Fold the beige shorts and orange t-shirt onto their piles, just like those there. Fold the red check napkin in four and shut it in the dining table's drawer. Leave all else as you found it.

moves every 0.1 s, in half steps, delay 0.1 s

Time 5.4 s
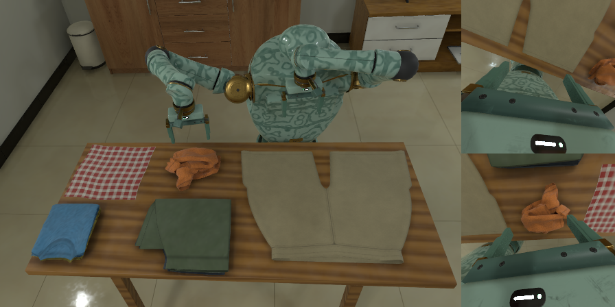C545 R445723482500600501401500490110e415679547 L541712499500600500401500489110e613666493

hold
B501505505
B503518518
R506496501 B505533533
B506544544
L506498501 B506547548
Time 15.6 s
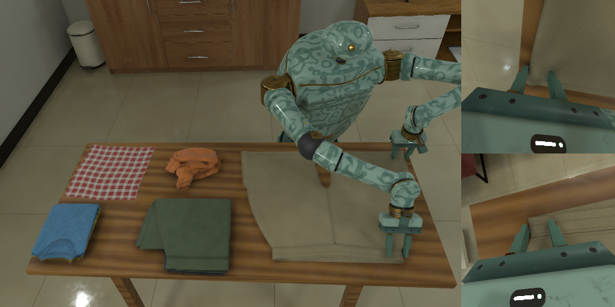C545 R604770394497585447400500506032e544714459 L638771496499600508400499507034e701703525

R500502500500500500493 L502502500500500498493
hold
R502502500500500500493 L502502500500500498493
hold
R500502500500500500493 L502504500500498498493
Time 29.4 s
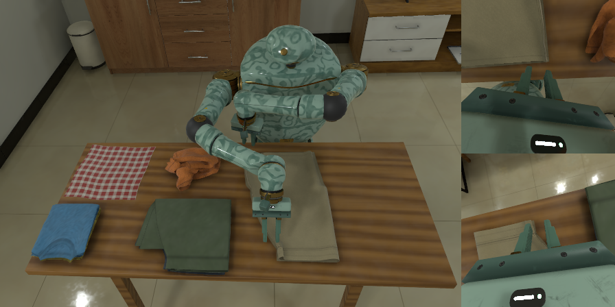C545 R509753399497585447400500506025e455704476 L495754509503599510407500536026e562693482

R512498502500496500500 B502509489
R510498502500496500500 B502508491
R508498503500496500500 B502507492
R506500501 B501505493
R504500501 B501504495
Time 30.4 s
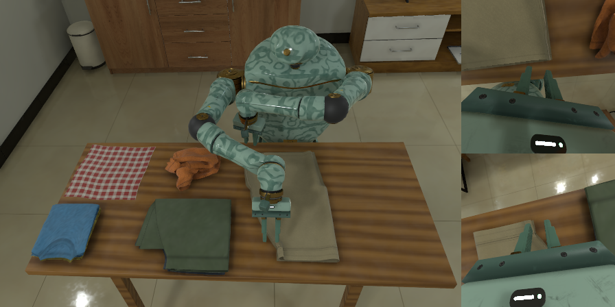C545 R509753399497585447400500506025e457704477 L496754509504599510408500540026e562693479

hold
hold
hold
R502498502500500500514 L518492487498498502514
L538486470493494503500
R504500501500500498500 L554480455491492503500
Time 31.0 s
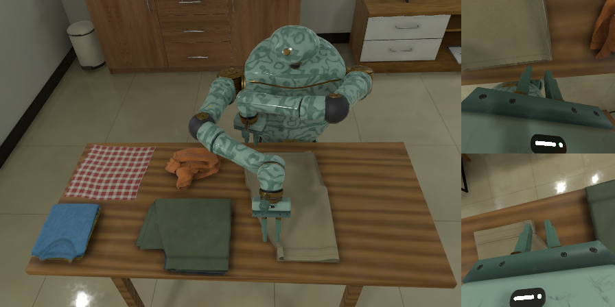C545 R509753400497585447400500506025e457703477 L499753507503600508408499538040e567691477

R506500503 L567476442489490502500
R506500503500498498500 L570476435487488504500
R506498503502498498500 L571480431487488504500
R503498505 L569482429487488504500
R506500503 L565484426487488504500
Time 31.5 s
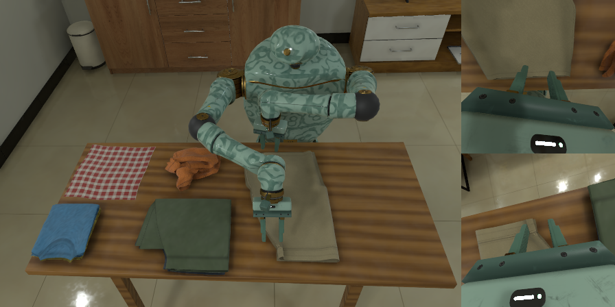C545 R510753400499586448400502505039e457704477 L515748492499600499404499530040e585686473

R506500503500500498500 L564486422487488504500
R506500503 L562490421487486504500
R505500505500498498500 L559492419487486504500
R507500505500498498500 L555494416485488504500
R506500503 L551494413485486504500
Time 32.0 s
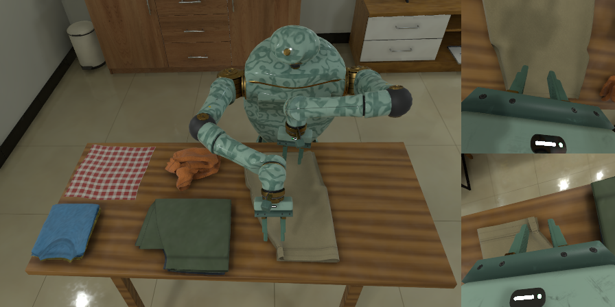C545 R512754401500586449400503504039e457704477 L534745468494599485401497517040e611683473

R508502503502498498500 L550496411485486504500
R508502503503498496500 L546498408485490504500
R507500505 L540500407485494504500
R505500505502500498500 L536506407485496504500
R506500503 L534512406485500504500
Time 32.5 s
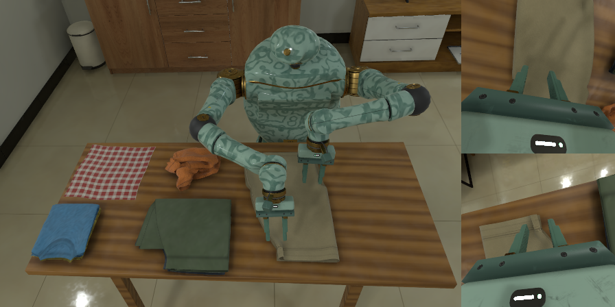C545 R513754401503587450400505503039e457705477 L546744445493596473400495508040e621685475

R508502503502498498500 L531516404485500504500
R507502505 L528522405486500502500
R507502505500500498500 L524526407486502502500
R507502505500500498500 L520528406485502504500
R508502503502498498500 L514526415487500504500
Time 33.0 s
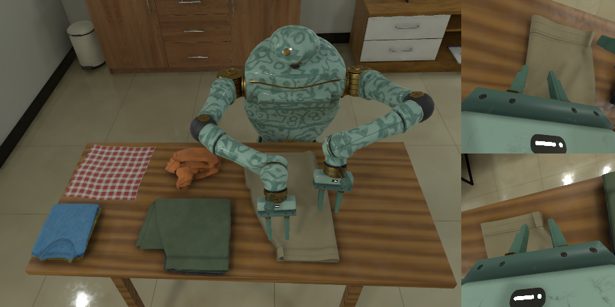C545 R515755402504587452400506503039e458705477 L556750417490591461401493510040e624694473

R506500503 L510524427489500502500
R503500505500500498500 L505518446492500501500
L502512464494500501500
L501506482
hold
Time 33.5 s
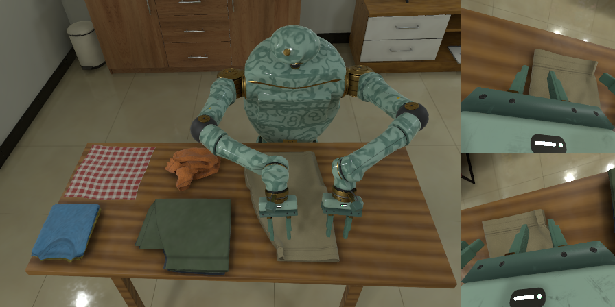C545 R517756403506588452400508502039e458706477 L558756401489589455401493510040e621699471

hold
hold
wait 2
L498496502
hold
hold
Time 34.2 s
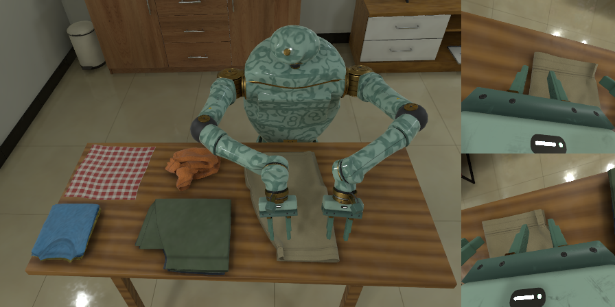C545 R517756403506588452400508502039e458706477 L558756400489588454401492510040e621699471

hold
R501506494 L499504496
R502514486 L498514487
R501524480 L497524481
R502530478 L495530479
R501534482500500500500 L497534483
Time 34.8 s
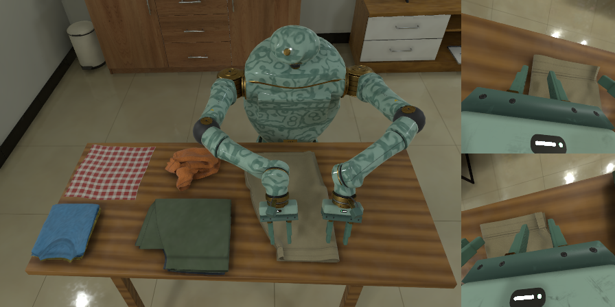C545 R517760399506588453400508502039e462709476 L558760397489588454401492510040e618703469

R498536487 L498538487
R501536494 L499534494
R500532498 L500530498
R500520500 L500520500
R500512502 L500512502
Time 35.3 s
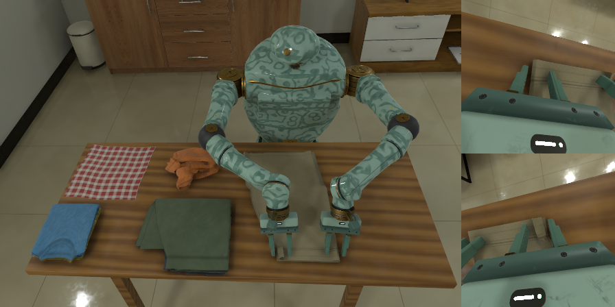C545 R517769397506588453400508502039e464714475 L557769394489588454401492510040e616708468

L500512502500500500500
hold
hold
R502502500500500500493 L498506502500500498493
R504502499 L494502501
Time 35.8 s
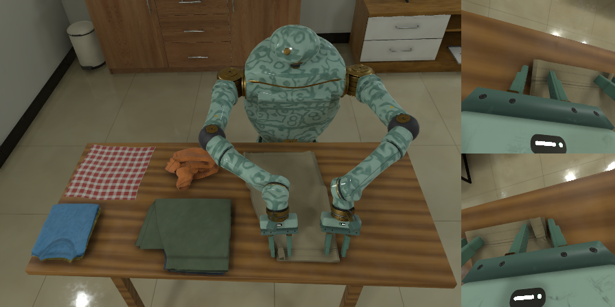C545 R517770397506588452400508502039e464715475 L557769394488588453401491510040e616708468

R508502499 L492502501
R508502499502500500493 L492504501502502498493
R510502500 L489504502
R510504502500500500493 L491504503500500498493
R508502501 L494504501
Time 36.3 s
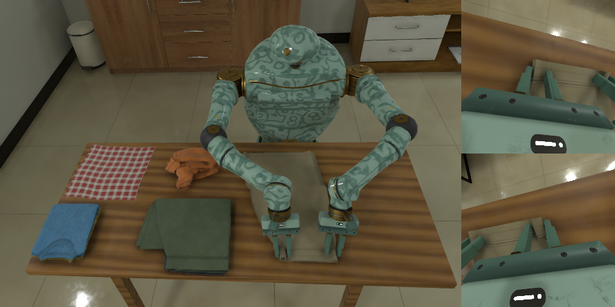C545 R519770397506588453400508502026e465715475 L555769395488588454401492511026e615708468

R504504501502500500493 L496504499500500500493
hold
R502504500500500502495 L500506500500500500495
hold
L502506500502500498497
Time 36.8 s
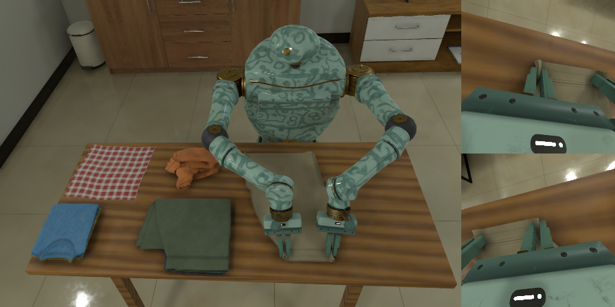C545 R520770397506588452400508502010e466715475 L554768395488588453401492510009e614708468

hold
R498504500502500500497
L500506500500500500500
R498504500500500500497 L500506500500500500497
R498504500500500500497 L500506500500500500504
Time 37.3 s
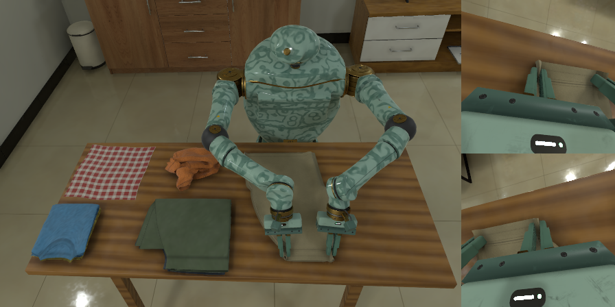C545 R520770397506588452400508502009e466715475 L554768395488588454401492510006e614708468

R498504500502500500497
hold
hold
R500486500496500501495 L502488502496500499490
R500464500492500501500 L502466502492500499500
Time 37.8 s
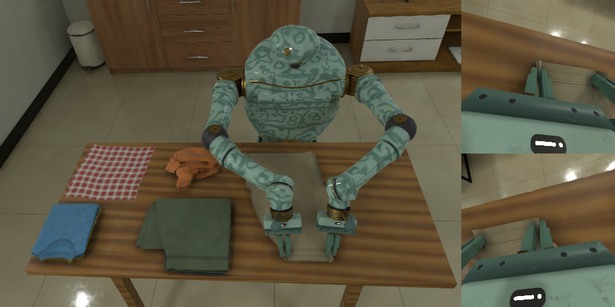C545 R520770397506588453400508502009e466715474 L554768395488588453401492510007e614708468

R500438502487500502500e481462507 L500442502488500500500
R499424504484500501500e481454507 L499424504484500501500
R499418504482500501500 L501418504484500501500e524466512
R499420504484500501500 L502422502484500501500
R500428502486500502500 L500430502486500502500
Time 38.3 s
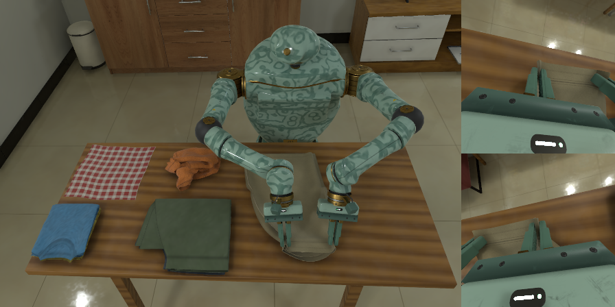C545 R520754397506581442400507501008e461706476 L554752395488581443401493511005e618700470

R500436502486500502500 L502436502486500500500
R499452504490500500500 L502452502490500500500
R500468502494502501500 L500468502494500501500
R500482500 L500484502496500499500
hold
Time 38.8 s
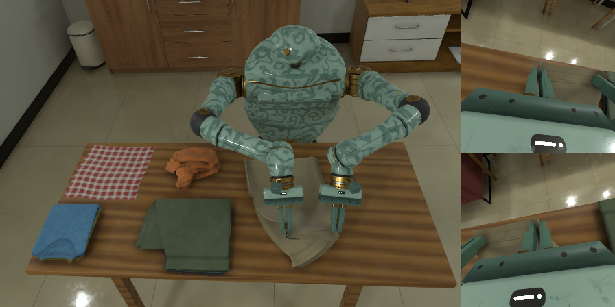C545 R520739397505574433400507500008e459699477 L554738396487575435401493512005e621693472

hold
L500498500
hold
hold
R500502500 L500500502
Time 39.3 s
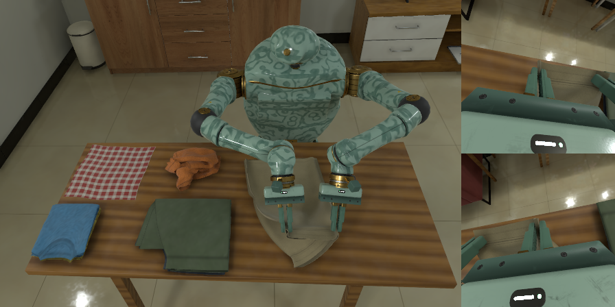C545 R520738397504574433400506501008e459699477 L554737395488574434401494511005e621693472

R501512494502500500500 L501510494504502501500
R502524486506500499500 L502524486506502499500
R503540480510500500500 L503540480510500500500
R502550476513500498500 L504550476513500498500
R502556476513500498500 L506556477513500498500
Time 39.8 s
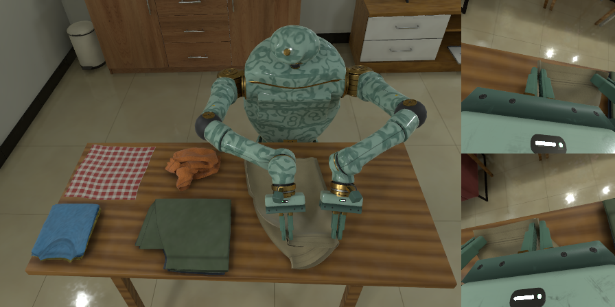C545 R521746394504578438400507501008e462702476 L555744392487578439401493511005e619696471

R503558480513500498500 L503556480513500498500
R503558484512500500500 L503556482512500500500
R502556486512500500500 L502556486512500500500
R502552490512500500500 L504552490513500498500
R499546494510500500500 L501546492511500498500
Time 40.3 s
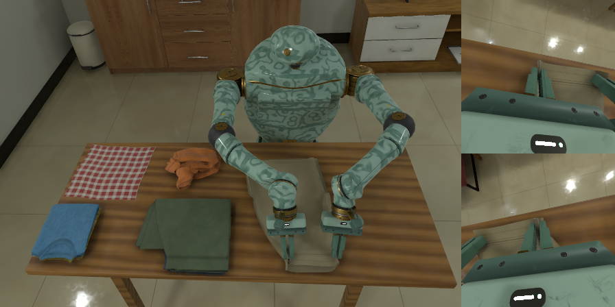C545 R522762388505586448400507502008e472712474 L556760387488586450401492511005e612705468

R498534498506500499500 L501534496506500499500
R500522498504500499500 L500522498504500501500
R500510500 L500510500
hold
hold
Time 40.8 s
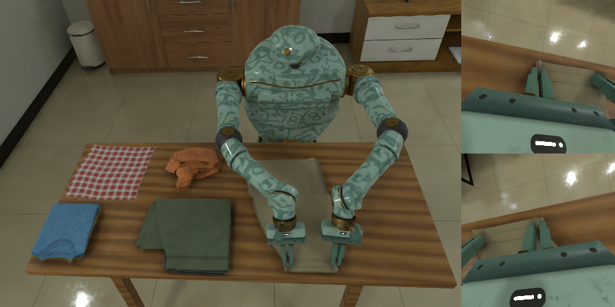C545 R522769387506588453400508502008e478717473 L556767385488588454401492510006e608710467

hold
hold
R499494504500500500540
R499488506500500500540e492486501
R498482512504500501534
R497480518510500502500
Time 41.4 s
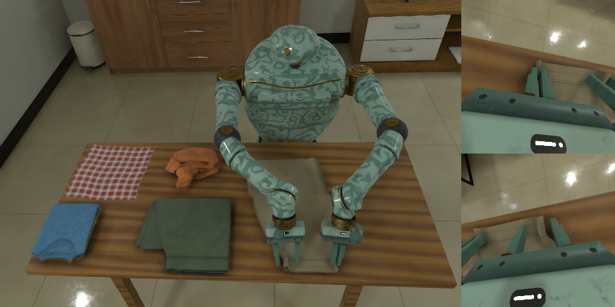C545 R521767388506588453400508502048e477715473 L556767385488588454401492510005e608710467

R495482517512502502500
R495484517511502504500
R497490516510500504500
R500494510506500501500
hold
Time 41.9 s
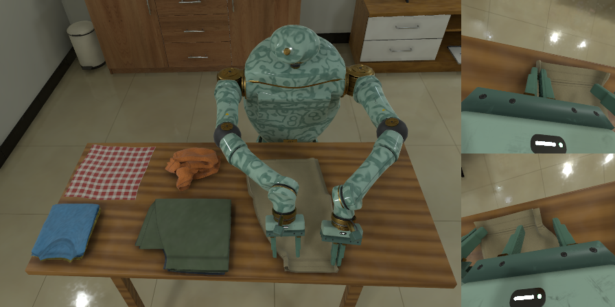C545 R520763393503592461400505504057e477712474 L556767385488588454401492510005e608710467

R500498502502502500500
hold
R500498500500500500500
hold
R500504500
R500512502
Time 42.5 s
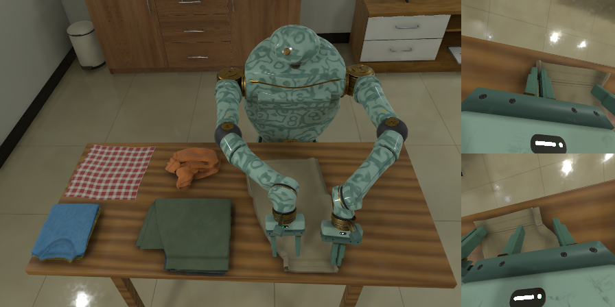C545 R520763393503593462400505504057e477712474 L556767385488588454401492510005e608710467

R498520502
R496524499
R496524499
R498520500
R498516500
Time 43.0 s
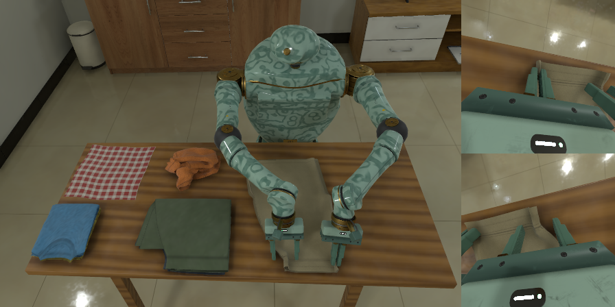C545 R520768393503593462400505504057e477715474 L556767385488588454401492510005e608710467

R498510500
R498506502
hold
hold
R504504501500500500493
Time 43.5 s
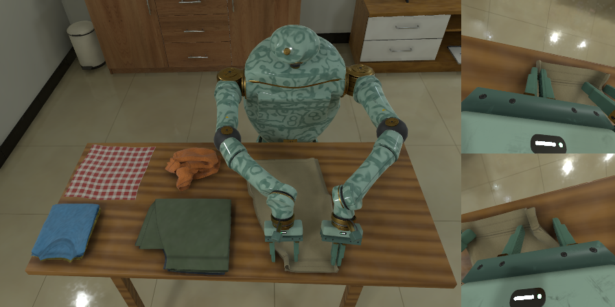C545 R519771393504592462400506504058e477716474 L556767386488588454401492510005e608710467

R508504499500498498500
R508504499500498498493
R510502500501498496500
R510502500501498496493
R512504500501498496500
